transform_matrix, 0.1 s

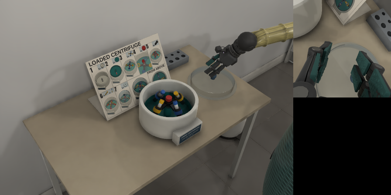R 660 -292 166, 54 20 -82, 45 -89 8, 50. Base. Camera 102 869 1146, 47 -56 -69, -76 -65 1
matrix: 0.713 0.451 0.537 0.660 0.412 -0.889 0.200 -0.292 0.567 0.079 -0.820 0.166; gripper: 0.050
base: 0.000 0.000 0.000

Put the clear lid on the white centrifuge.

matrix: 0.736 0.302 0.605 0.658 0.278 -0.951 0.136 -0.327 0.617 0.068 -0.784 0.157
